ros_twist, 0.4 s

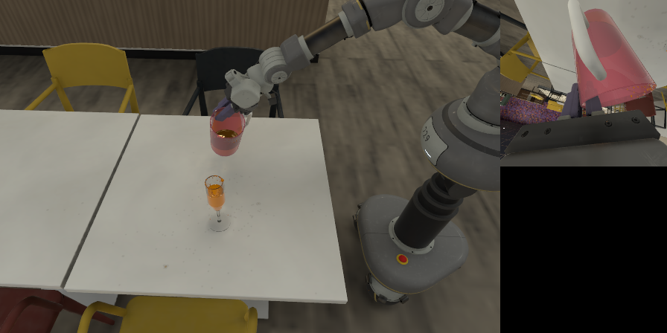R 821 43 956, 68 -4 -73, -34 87 -36, 13. Camera 693 756 1524, 4 -67 -74, -100 -5 0

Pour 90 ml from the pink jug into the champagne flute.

twist: {linear: {x: -0.038, y: -0.090, z: -0.079}, angular: {x: 0.52, y: 0.14, z: -0.31}}
gripper: {position: 0.000}
